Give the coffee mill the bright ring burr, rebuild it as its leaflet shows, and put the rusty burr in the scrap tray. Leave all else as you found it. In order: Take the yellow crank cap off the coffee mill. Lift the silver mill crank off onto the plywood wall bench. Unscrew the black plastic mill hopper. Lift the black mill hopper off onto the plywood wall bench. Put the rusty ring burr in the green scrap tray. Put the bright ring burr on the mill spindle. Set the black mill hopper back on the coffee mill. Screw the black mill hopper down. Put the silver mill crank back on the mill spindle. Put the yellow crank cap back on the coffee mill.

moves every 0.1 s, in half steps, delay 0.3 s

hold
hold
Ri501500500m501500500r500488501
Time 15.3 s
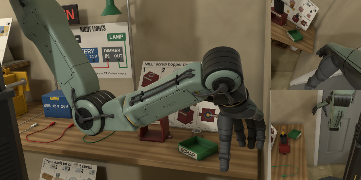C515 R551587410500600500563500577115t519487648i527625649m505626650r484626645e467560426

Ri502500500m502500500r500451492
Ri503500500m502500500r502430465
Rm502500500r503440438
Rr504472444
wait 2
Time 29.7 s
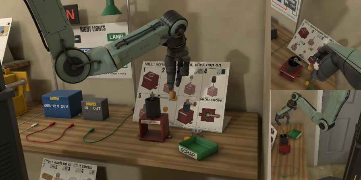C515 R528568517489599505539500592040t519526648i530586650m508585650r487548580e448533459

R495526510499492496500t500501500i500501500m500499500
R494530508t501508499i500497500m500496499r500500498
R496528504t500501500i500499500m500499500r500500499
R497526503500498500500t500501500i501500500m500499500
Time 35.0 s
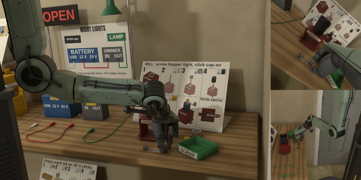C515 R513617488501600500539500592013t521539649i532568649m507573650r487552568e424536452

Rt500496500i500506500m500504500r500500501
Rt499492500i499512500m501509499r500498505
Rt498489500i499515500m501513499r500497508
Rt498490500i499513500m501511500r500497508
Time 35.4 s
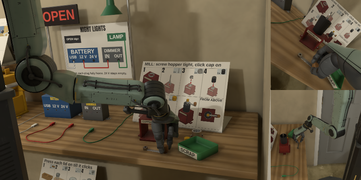C515 R513618488500600500539500592017t521537648i533570650m507576650r487552568e424536452

Rt499491500i499511500m501510500r500499506
Rt500490500i499510500m500509500r500500504
Rt500489500i499510500m500510500
Rt500489500i500511500m500511500
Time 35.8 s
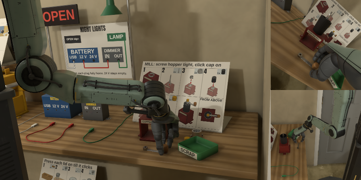C515 R513618488500600500539500592045t520525648i531588649m508590650r487548577e424536452

Rm500507500r500500501
Rm500502500
hold
hold
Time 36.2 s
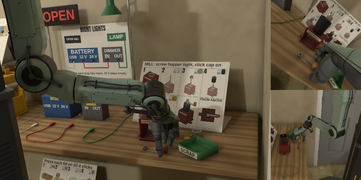C515 R513618488500600500539500592070t519512649i531600650m508603650r487549579e424536452

R500488500
R500466500
R498440507500506500500
R497416520500516500500
R493408534499524501500
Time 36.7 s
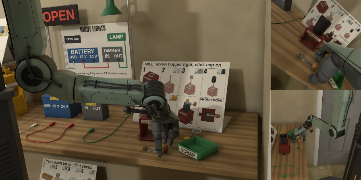C515 R513616488500600500539500592072t519511649i531602650m508602650r487549580e423536452

R492410546499532501500
R493420554500536500500
R493430554501536499500
R494440552503536500500
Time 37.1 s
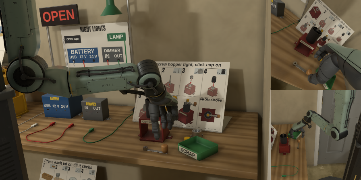C515 R512598493500600499551501586072t519511649i531602650m508602650r487549580e416535450

R492448549501538501500
R492456546500538500500
R493462545501536499500
R495468544503536500500
